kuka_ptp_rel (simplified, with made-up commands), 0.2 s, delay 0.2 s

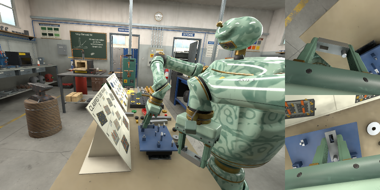R joints 116 14 -117 109 -122 76 -103, 473 -31 942, 32 1 -95, 0 -100 -1, 21. L joints 123 61 -114 135 126 -96 138, 359 244 987, 0 1 -100, 62 -79 -1, 62. Torso joints 302. Base. Camera 547 562 1264, -9 -96 -27, -100 8 5

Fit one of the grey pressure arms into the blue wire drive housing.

R: PTP_REL {A1 -0.53, A2 -0.16, A3 -0.33, A4 -0.06, A5 -0.59, A6 -0.29, A7 0.51}
R: GRIP(0.0)
L: GRIP(52.4)
